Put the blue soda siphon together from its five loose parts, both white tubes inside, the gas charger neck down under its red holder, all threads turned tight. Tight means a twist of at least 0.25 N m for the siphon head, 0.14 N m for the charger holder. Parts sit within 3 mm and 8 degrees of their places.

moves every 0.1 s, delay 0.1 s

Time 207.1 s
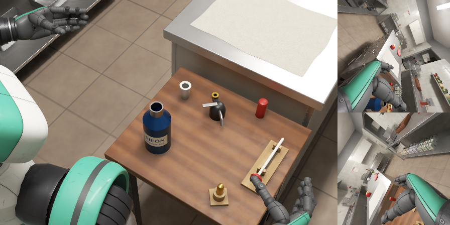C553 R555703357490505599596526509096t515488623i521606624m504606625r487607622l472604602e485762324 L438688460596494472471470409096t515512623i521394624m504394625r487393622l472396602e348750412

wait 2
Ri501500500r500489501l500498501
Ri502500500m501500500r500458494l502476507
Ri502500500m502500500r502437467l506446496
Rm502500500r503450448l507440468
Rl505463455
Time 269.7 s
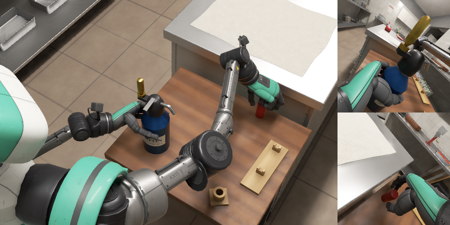C553 R569768459501600501598499481042t515519624i524575625m507575625r491540566l478539559e518716381 L490759432590532470468500405068t516493624i521412625m505410625r488409621l473410609e364763388

Rt500506500i500495500m500494500
Rt500511500i500489500m500489500
Rt500512500i500488500m500488500
Rt500504499i500498499m500498499
Rt502518494i499493497m499492496r499501498l501501498
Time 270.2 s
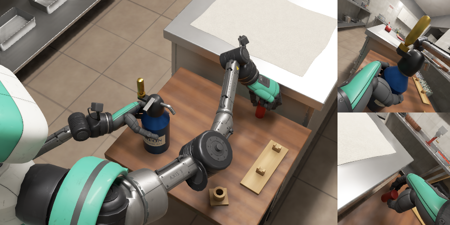C553 R569768459501600501598499481024t515527625i524565626m507566626r491540566l478539559e518716381 L490759432590532470468500405068t516493624i521412625m505410625r488409621l473410609e364763388

Rt504534485i498485494m499484492r500500497
Rt505541480i497479493m499479490r500500497l501500497
Rt505538481m499479490r500500497l500500497
R500496500t505538481i496479492m498478490r500500497
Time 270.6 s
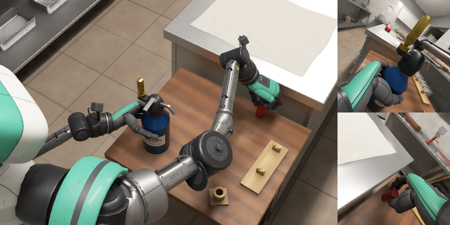C553 R569768459501600501598499481020t515531623i524565625m507566625r490540563l479539557e518716381 L490759432590532470468500405068t516493624i521412625m505410625r488409621l473410609e364763388

R500489500r500500497l500501498
R497474499500492500500i497479492m500479490r500500497l501501498
R491458498500478500500e525492471
R483447495499466500500t505539480r500501497l500501498
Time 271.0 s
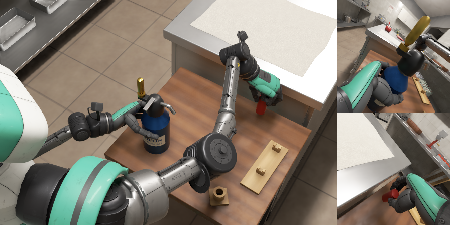C553 R569762459501600501599499485019t515531623i523565625m503564624r490540560l479540554e520716379 L490759432590532470468500405068t516493624i521412625m505410625r488409621l473410609e364763388

R476443493499459500500
R471444493499457501500
R467446493499457501500r499501499l500501499
R464447492500457501500
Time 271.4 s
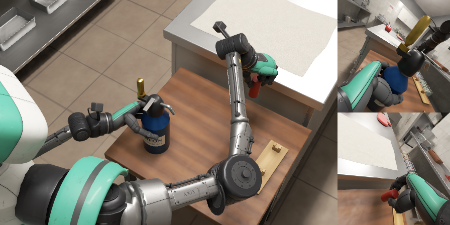C553 R560740456501600501592499539019t515531623i524565625m505565625r491541557l479541552e532711363 L490759432590532470468500405068t515493624i521412625m505410625r488409621l473410609e364762388

R462449491500456501500t505538481m500480491r500501499
R460451490499456501500e508484485
R457453490499457501500e505485492
R454456490500457501500t505537482i497481493m498480490r499501499e502489500
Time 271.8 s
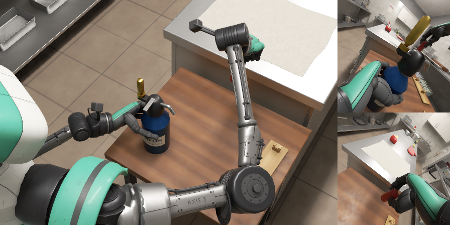C553 R541716452502600500545499589019t515531623i524565625m507565625r490542556l478542551e536705354 L490759432590532470468500405068t515493624i521412625m505410625r488409621l473410609e364763388

R451460489500456501500e500492506
R448464488499456501500t505535483m499481491e498493512
R446468488499457501500
R443474488499457501500t505536483i496481493
